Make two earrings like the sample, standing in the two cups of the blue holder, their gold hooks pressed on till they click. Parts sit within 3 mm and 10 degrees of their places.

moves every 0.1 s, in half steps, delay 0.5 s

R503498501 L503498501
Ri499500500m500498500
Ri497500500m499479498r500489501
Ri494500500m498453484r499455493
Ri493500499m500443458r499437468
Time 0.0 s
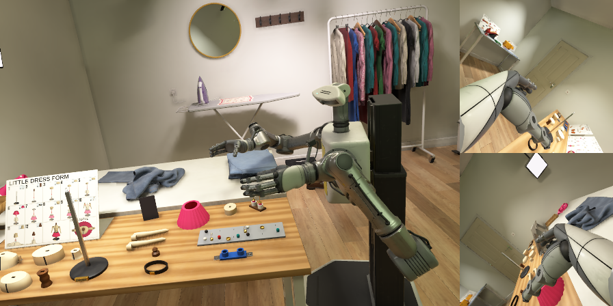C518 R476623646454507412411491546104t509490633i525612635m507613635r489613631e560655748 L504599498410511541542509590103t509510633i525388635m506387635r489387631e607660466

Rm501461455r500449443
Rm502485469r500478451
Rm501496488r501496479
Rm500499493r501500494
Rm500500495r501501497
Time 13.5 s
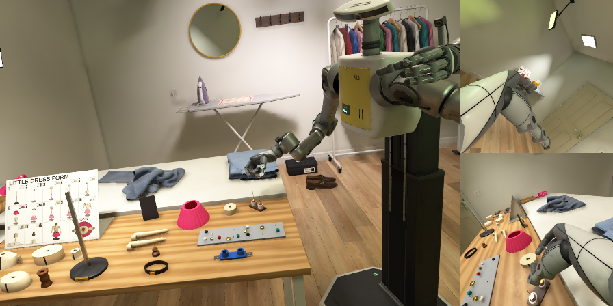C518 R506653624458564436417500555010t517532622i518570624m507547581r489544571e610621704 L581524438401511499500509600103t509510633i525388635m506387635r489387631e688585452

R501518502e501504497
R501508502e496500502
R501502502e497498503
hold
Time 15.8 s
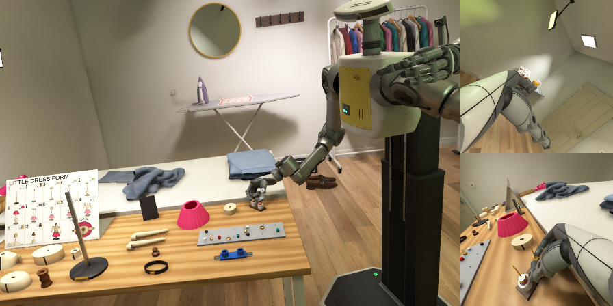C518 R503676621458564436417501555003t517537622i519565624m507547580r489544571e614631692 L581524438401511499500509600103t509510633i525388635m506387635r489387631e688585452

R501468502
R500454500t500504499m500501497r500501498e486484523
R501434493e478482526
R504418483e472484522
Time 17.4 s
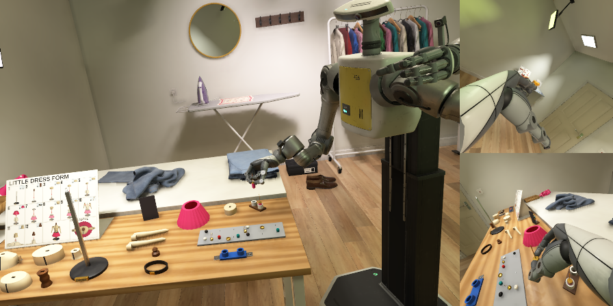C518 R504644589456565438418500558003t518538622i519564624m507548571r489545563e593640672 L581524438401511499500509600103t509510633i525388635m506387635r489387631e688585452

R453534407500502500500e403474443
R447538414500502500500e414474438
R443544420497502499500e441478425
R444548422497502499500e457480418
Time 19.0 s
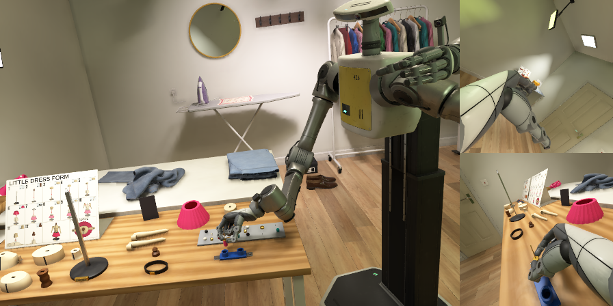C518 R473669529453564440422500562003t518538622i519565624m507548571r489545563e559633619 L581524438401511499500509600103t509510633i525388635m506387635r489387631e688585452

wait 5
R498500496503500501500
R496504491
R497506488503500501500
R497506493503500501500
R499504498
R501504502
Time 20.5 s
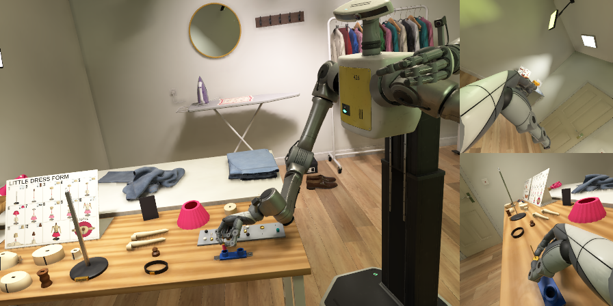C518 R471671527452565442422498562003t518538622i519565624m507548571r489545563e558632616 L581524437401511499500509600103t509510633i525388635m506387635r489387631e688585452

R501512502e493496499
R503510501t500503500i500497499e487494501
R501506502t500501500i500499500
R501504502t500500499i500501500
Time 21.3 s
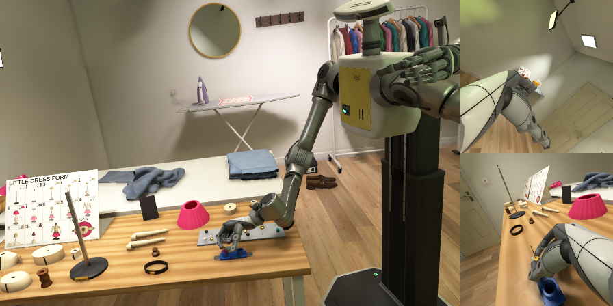C518 R472676527452565442422498562003t517537623i519565624m507548571r489545563e557631615 L581524438401511499500509600103t509510633i525388635m506387635r489387631e688585452

Rt500496500i500503500
hold
hold
R502494506m500499503r500499503
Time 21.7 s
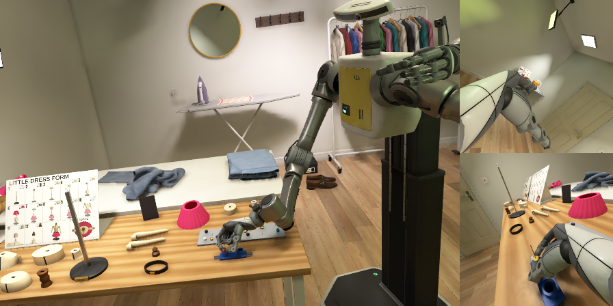C518 R471677527452565442422498562005t517536622i519566624m507548571r489545563e557631615 L581524438401511499500509600103t509510633i525388635m506387635r489387631e688585452

R506490508i499500500m500499506r500499505
R511484517502500499500m500500506r500499506
R518478527505502496500t500501500i500499499m500500506r500499505
R523474540511504491500i500499500m500500502r500500503
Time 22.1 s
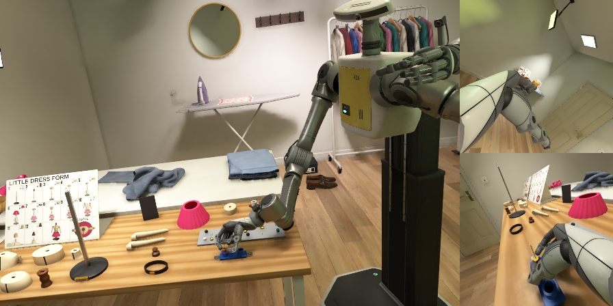C518 R471677527452565442422498562010t517533622i519569624m507548571r489545563e557631615 L581524438401511499500509600103t509510633i525388635m506387635r489387631e688585452

R524474553516506487500i500499500m500500502
R521480565521508483500e503506529
R514486570525508481500
R505494569525508481500
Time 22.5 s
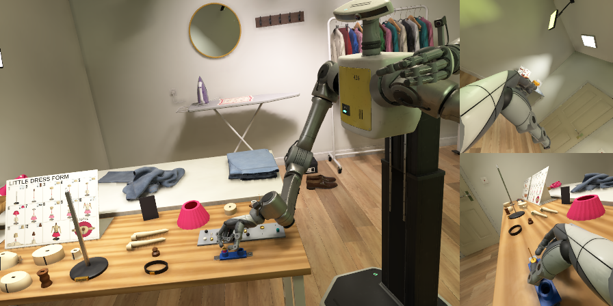C518 R473674530453567443422498562010t517532622i518569624m507547578r489543570e558633619 L581524438401511500501509600103t509510633i525388635m506387635r489387631e688585452

R500498563523508482500
R498504553518506486500
R496506543513504490500
R497508529508502492500e491496510
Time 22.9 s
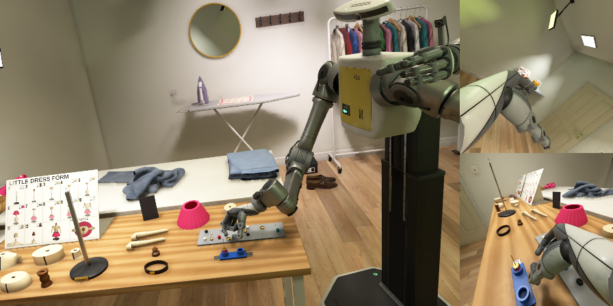C518 R478670542458579455425498566009t517533622i518569624m507547580r489544571e559635625 L581524438401511499501509600103t509510633i525388635m506387635r489387631e688585452

R497506519505502496500
R499504509
R500502506
hold
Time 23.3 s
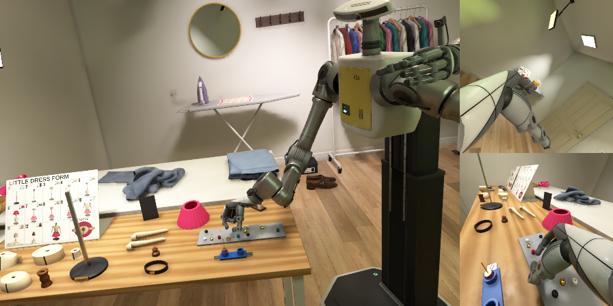C518 R477672554465588467427497568009t517533622i518569624m507547580r489544571e559635628 L581524438401511499501509600103t509510633i525388635m506387635r489387631e688585452

R501500502
hold
hold
hold
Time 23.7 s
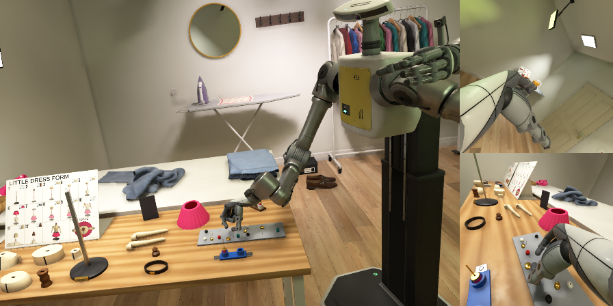C518 R477673556467589469427497569009t517533622i518569624m507547580r489544571e558634629 L581524438401511499500509600103t509510633i525388635m506387635r489387631e688585452

R494516492
R486532482
R486534482
R491524489t500502500i500498500
R497514497t501505500i501495500
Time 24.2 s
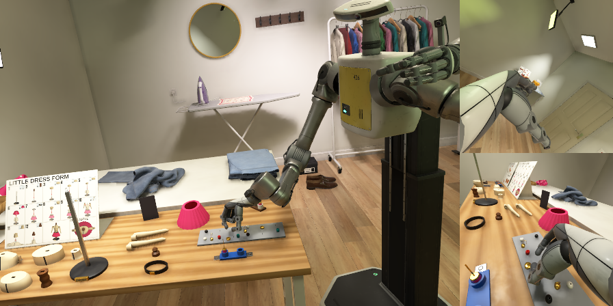C518 R477673556467589469428497569009t517533622i518569624m507547580r489544571e558634629 L581524438401511499500509600103t509510633i525388635m506387635r489387631e688585452

R501506502i501495500
Rt501505500i501494500
Rt501505500i500495500
Rt500503499i500497498m500500499r500500499
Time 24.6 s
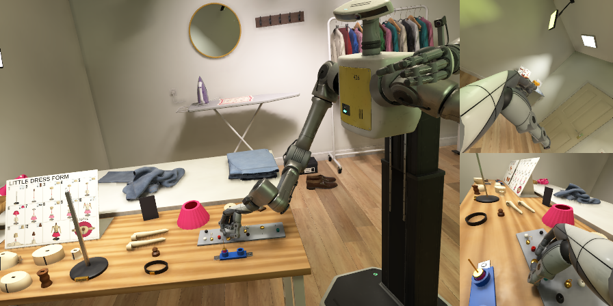C518 R474680553467589470428496569008t517534622i518568624m507547580r489544571e557633625 L581524437401511499500509600103t509510633i525388635m506387635r489387631e688585452

Rm500500497r500500497
Rm500500496r500500497
Rr500500497
R503498501m500500497r500501497
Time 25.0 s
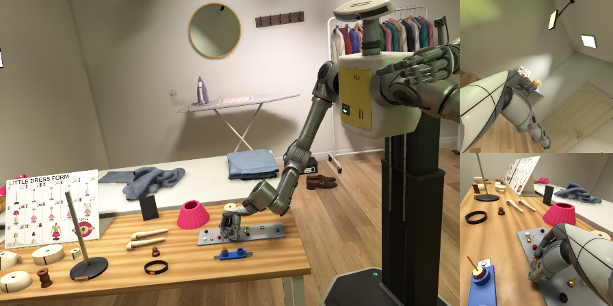C518 R474680553467589469427497569002t517538623i519563625m507547580r489544571e557633624 L581524438401511499500509600103t509510633i525388635m506387635r489387631e688585452

R503494501
R503486501
R500474500500496500500
R499462498500490500500e486496514
R499454492500482500500e481492521
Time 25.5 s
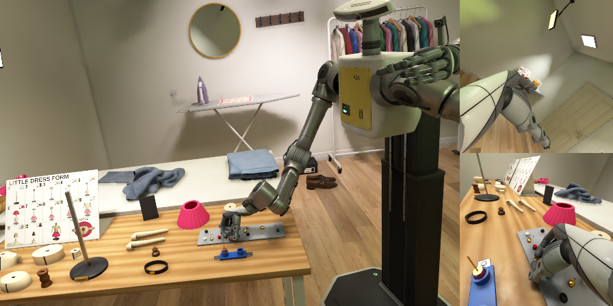C518 R474680553467589469428497569002t517537622i519564624m507547576r489544567e557633624 L581524438401511499500509600103t509510633i525388635m506387635r489387631e688585452

R499452483500476500500e478490520
R497454473498472501500
R496458465498470501500
R496464460500468500500
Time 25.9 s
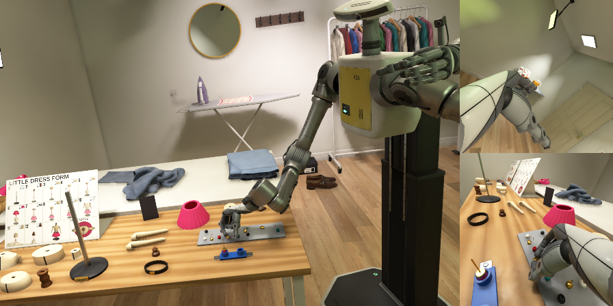C518 R474676552468589468425497566002t517537622i519564624m507547574r489545566e556633626 L581524437401511499501509600103t509510633i525388635m506387635r489387631e688585452

R497470456500468500500
R497476456500470500500
R497482456498472501500e472480494
R496486460498478501500
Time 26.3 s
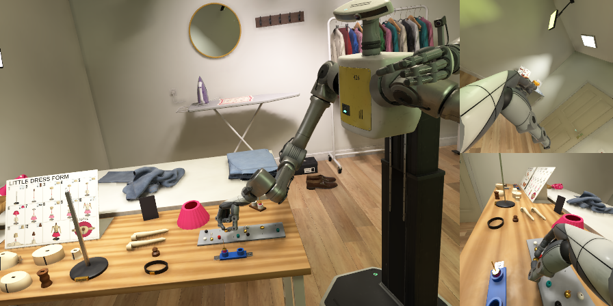C518 R474667546474589463414497551002t517537622i519564624m507547574r489545566e552631629 L581524438401511499501509600103t509510633i525388635m506387635r489387631e688585452

R496492469499484498500
R499494477499490498500
R500496485
R500498494498498501500
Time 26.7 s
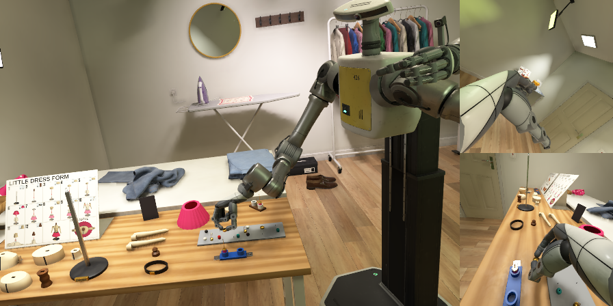C518 R473662536483589458405496531002t517537622i519564624m507547574r489545566e547627628 L581524438401511499500509600103t509510633i525388635m506387635r489387631e688585452

hold
R501498502
hold
hold
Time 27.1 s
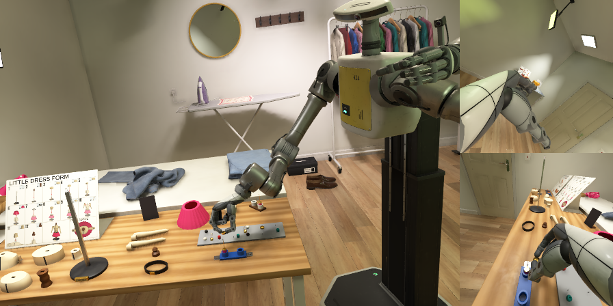C518 R473661531487589457403497524002t517537622i519564624m507547574r489545566e544625626 L581524437401511499500509600103t509510633i525388635m506387635r489387631e688585452

hold
hold
R499500492
R497502482498500501500
R498502479496500502500
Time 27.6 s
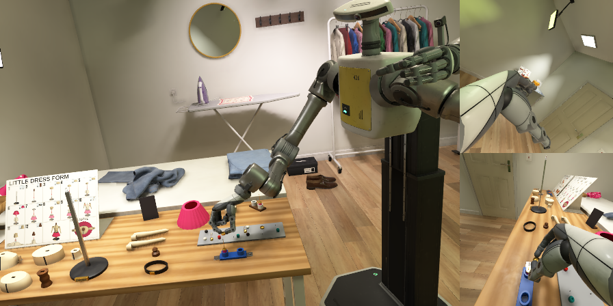C518 R472661530487589456403497523002t517537622i519564624m507547574r489545566e544625626 L581524438401511499500509600103t509510633i525388635m506387635r489387631e688585452

R500504489
R499504498
R501504502
R503504501
R503506501t499503498i500498499m500500499
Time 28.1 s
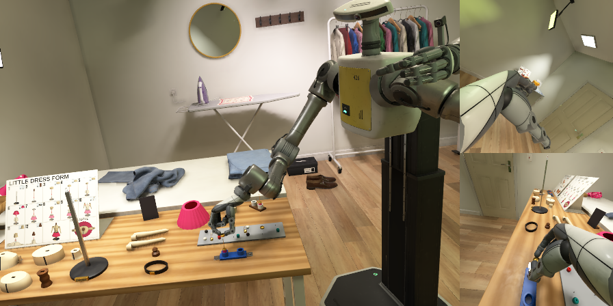C518 R472662527487588455403497523002t517537622i519564624m507547574r489545566e544624623 L581524437401511499500509600103t509510633i525388635m506387635r489387631e688585452

Rt499503498
Rt499503499
hold
hold
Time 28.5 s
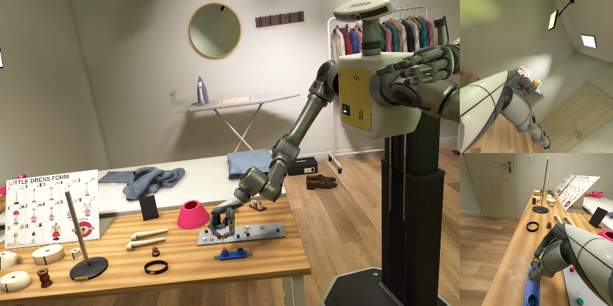C518 R472663526486588455403497523002t517537622i519564624m507547574r489545566e544625622 L581524438401511499500509600103t509510633i525388635m506387635r489387631e688585452

hold
R501506502t499503499
R501514502
R501520502
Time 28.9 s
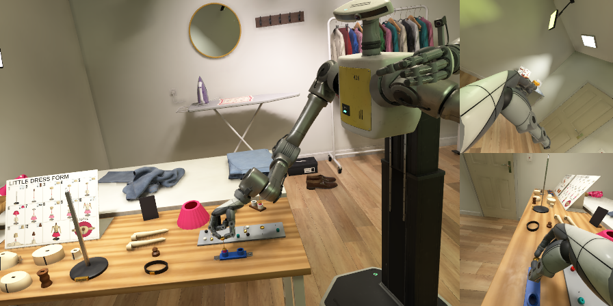C518 R472664526486588455403497523002t518538622i519564624m507547573r489545566e545625622 L581524438401511499500509600103t509510633i525388635m506387635r489387631e688585452

R503522501t499503499
R503524503t499503499e501500497
R502524504t499503499
R499518503t499503499
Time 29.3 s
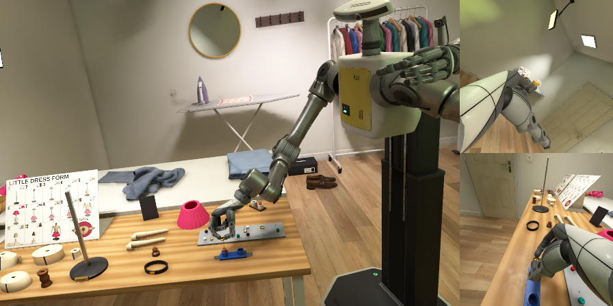C518 R472666526486588455403497524002t518538622i519564624m507547573r489545566e545625622 L581524438401511499500509600103t509510633i525388635m506387635r489387631e688585452

R501514502t499502499
R503508501t500501500i500499500
Rt500499500i500501500
R501500502
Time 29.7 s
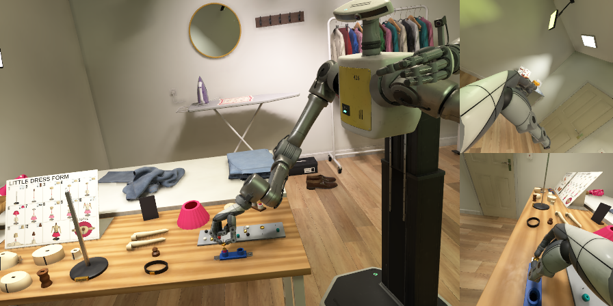C518 R472671526486588455403497523002t518538622i519564624m507547573r489545566e546625621 L581524438401511499500509600103t509510633i525388635m506387635r489387631e688585452

Rt500498500i500502500
Rt499496500i499504500m500500502r500499502
Rm500500505r500499504
R502496504m500500505r500499504
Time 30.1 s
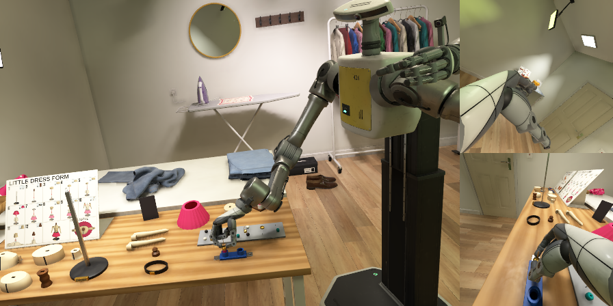C518 R472673526486588455403497523002t518538622i519564624m507547573r489545566e547626621 L581524438401511499500509600103t509510633i525388635m506387635r489387631e688585452

R502492506m499500502r500500503
R504490509m499500502
R508484520499502498500
R516478534497504499500i500499500m500500502
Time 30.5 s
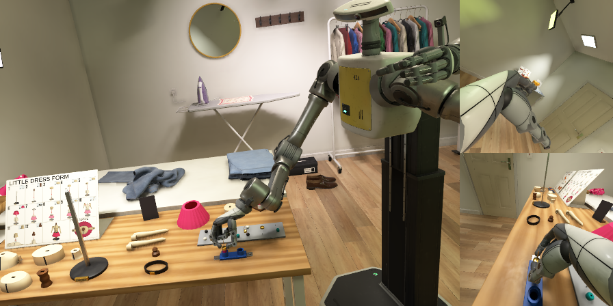C518 R472673526486588455403497523008t517534622i518568624m507547576r489544568e546626621 L581524438401511499500509600103t509510633i525388635m506387635r489387631e688585452

R535476553496508502500
R553478565496512502500e534530560
R574484569496518502500e551536559
R588490570494522500500e569542551
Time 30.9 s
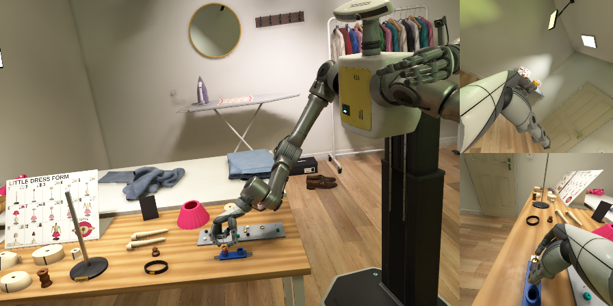C518 R472672528486588455403497524009t517533622i518569624m506547579r489544571e547626623 L581524437401511499501509600103t509510633i525388635m506387635r489387631e688585452

R598500563492526501500e585544543
R604506556492526501500e589542532
R606512551494526500500e593538526
R607516549494526500500e595532521
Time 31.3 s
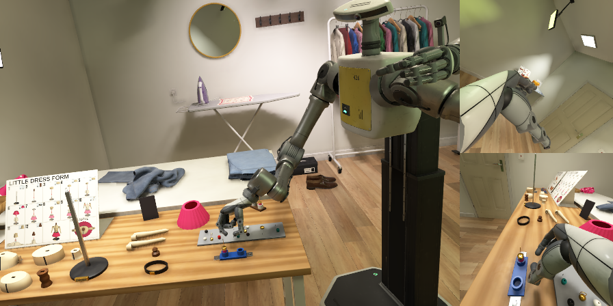C518 R482667540482587454405497532008t517533622i518568624m507547580r489544571e554633635 L581524438401511500501509600103t509510633i525388635m506387635r489387631e688585452

R601518540494522502500e589524517
R589518532496518502500e580518514
R571518525498514501500e561512511
R553516519498508501500
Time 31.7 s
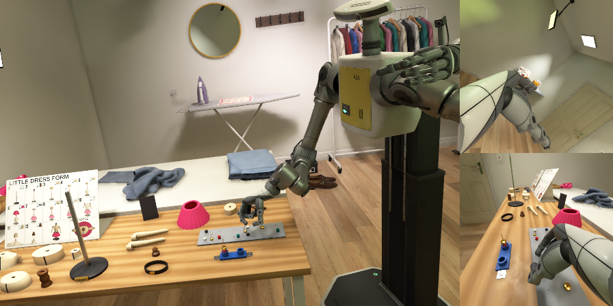C518 R502668552473584453413499549008t517533622i518568624m507547580r489544571e572641643 L581524438401511500501509600103t509510633i525388635m506387635r489387631e688585452

R536512513498504501500
R522508506499502498500
R512506504
R505504502500502500500
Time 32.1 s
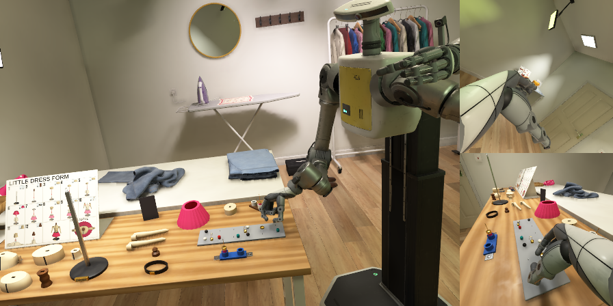C518 R520671559465582455420500560008t517533622i518568624m507547580r489544571e588645647 L581524438401511499501509600103t509510633i525388635m506387635r489387631e688585452

hold
hold
hold
hold
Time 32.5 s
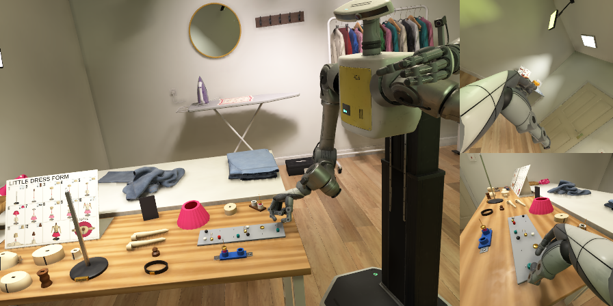C518 R525673561465582455421500562008t517533622i518568624m507547580r489544571e593646648 L581524438401511499501509600103t509510633i525388635m506387635r489387631e688585452

hold
R494516492
R486532482
R486534482
R491526489t500502500i500498500
R499516498t501505500i501495500e491498499
R501506502i501494500e493498503
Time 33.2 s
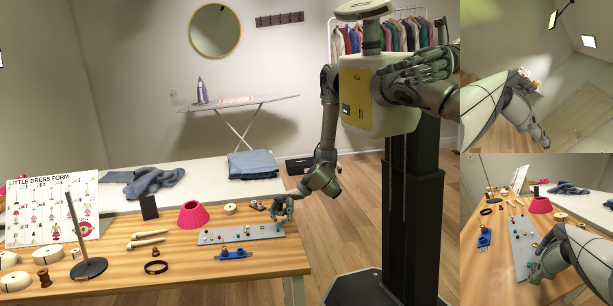C518 R525674561464582455422500562008t517533622i518568624m507547580r489544571e593646648 L581524438401511499500509600103t509510633i525388635m506387635r489387631e688585452

Rt501505500i501494500
R501500502t501505500i501494500
Rt500502499i500498498
Ri500497498m500500498r500500498
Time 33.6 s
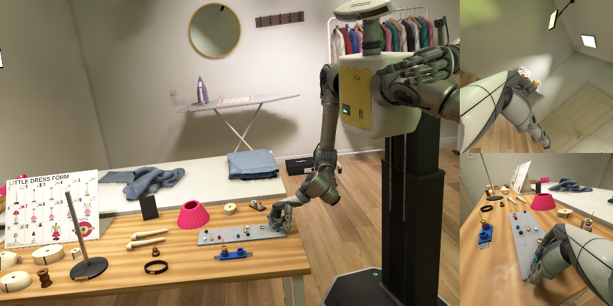C518 R523681557464582455422500563007t517534622i518568624m507547580r489544571e592646645 L581524437401511499500509600103t509510633i525388635m506387635r489387631e688585452

Rm500500497r500500497
Ri500498499m500500497r500500497
Rm500500497
hold
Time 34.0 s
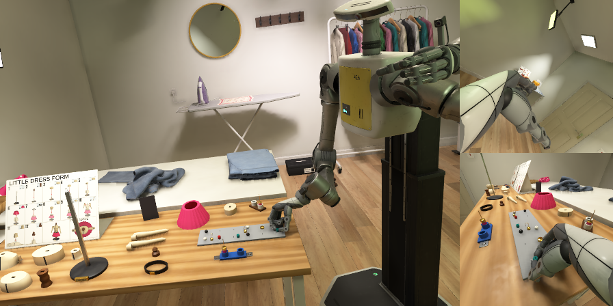C518 R523681557464582455422500562000t518538623i519563625m507547580r489544571e591646645 L581524438401511499500509600103t509510633i525388635m506387635r489387631e688585452

hold
hold
R501496502
R501490502m500500499r500501499
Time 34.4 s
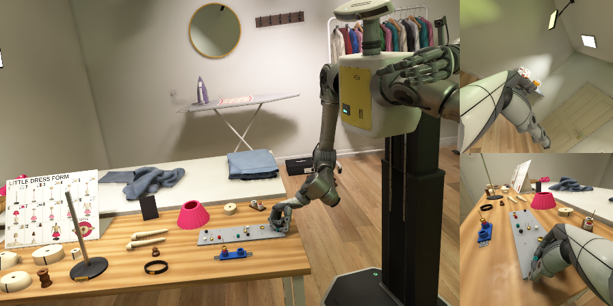C518 R523681557464582455422500562001t518538622i519562624m507547577r489544568e591646645 L581524438401511499500509600103t509510633i525388635m506387635r489387631e688585452

R498478501
R492464497
R478456490
R458454478e461496469
R439454467e446490458
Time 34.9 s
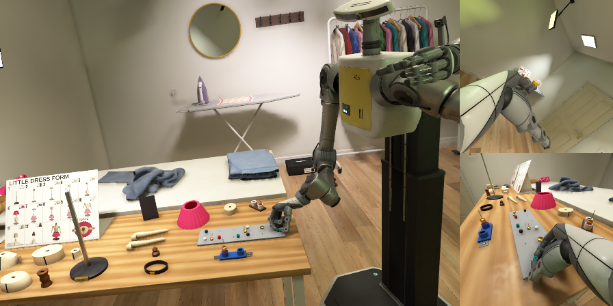C518 R523681557464582455422500562001t518538622i519563624m507547575r489544567e591646645 L581524438401511499500509600103t509510633i525388635m506387635r489387631e688585452

R422460459e437486448
R416466455e435480443
R414470454e432476442
R411474453e432472442
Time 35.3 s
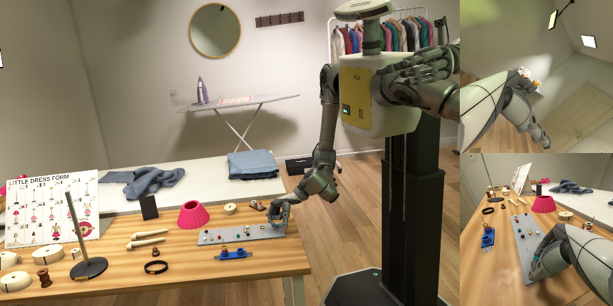C518 R520674556464582455422500562001t518538622i519563624m507547575r489545567e588645642 L581524438401511499500509600103t509510633i525388635m506387635r489387631e688585452

R409480453e434468441
R414484454e440466445
R421486457e446464449
R436490466e449464461
